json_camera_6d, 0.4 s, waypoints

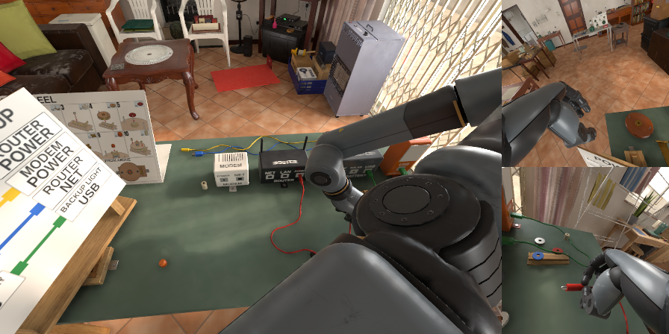R 276 130 609, 11 52 85, 84 40 -35, 0, tips 16 35 107, 24 49 109, 6 43 70, -13 41 62. L -564 53 106, -4 39 92, 91 -37 20, 30, tips 17 -23 123, 26 -70 124, 6 -70 124, -15 -70 121. Base. Head -35 50. Camera 614, 0 -64 -77
{"right": {"position": [0.276, 0.130, 0.609], "rotation": [0.527, -0.753, 0.394, 0.843, 0.405, -0.355], "gripper": 0.000, "thumb": [0.016, 0.035, 0.107], "index": [0.024, 0.049, 0.109], "middle": [0.006, 0.043, 0.070], "ring": [-0.013, 0.041, 0.062]}, "left": {"position": [-0.564, 0.053, 0.106], "rotation": [-0.421, -0.842, 0.337, 0.906, -0.373, 0.199], "gripper": 0.030, "thumb": [0.017, -0.023, 0.123], "index": [0.026, -0.070, 0.124], "middle": [0.006, -0.070, 0.124], "ring": [-0.015, -0.070, 0.121]}, "base": [0.000, 0.000, 0.000], "head": [-0.611, 0.874]}

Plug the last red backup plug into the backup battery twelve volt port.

{"right": {"position": [0.274, 0.125, 0.648], "rotation": [0.468, -0.779, 0.418, 0.879, 0.358, -0.316], "gripper": 0.000, "thumb": [0.018, 0.040, 0.106], "index": [0.023, 0.044, 0.106], "middle": [0.006, 0.043, 0.069], "ring": [-0.013, 0.041, 0.062]}, "left": {"position": [-0.563, 0.053, 0.106], "rotation": [-0.421, -0.842, 0.337, 0.906, -0.373, 0.199], "gripper": 0.031, "thumb": [0.017, -0.023, 0.123], "index": [0.026, -0.070, 0.124], "middle": [0.006, -0.069, 0.125], "ring": [-0.015, -0.070, 0.121]}, "base": [0.000, 0.000, 0.000], "head": [-0.608, 0.872]}
